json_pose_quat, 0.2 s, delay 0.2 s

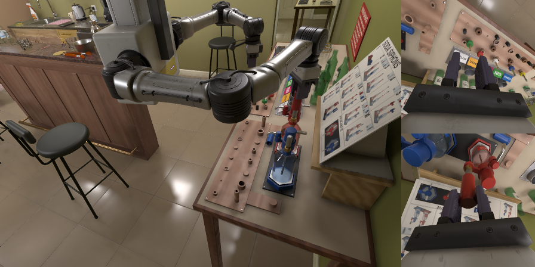R 604 -80 342, 1 -1 -100, -34 94 -2, 28. L 418 299 283, 0 0 -100, -16 99 0, 29. Base. Camera 472 -793 751, -25 72 -65, 97 24 -10
{"right": {"position": [0.604, -0.080, 0.342], "rotation": [0.003, -0.175, 0.985, -0.007], "gripper": 0.028}, "left": {"position": [0.418, 0.299, 0.283], "rotation": [0.001, 0.082, -0.997, -0.001], "gripper": 0.029}, "base": [0.000, 0.000, 0.000]}

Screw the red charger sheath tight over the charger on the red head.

{"right": {"position": [0.604, -0.080, 0.309], "gripper": 0.026}}
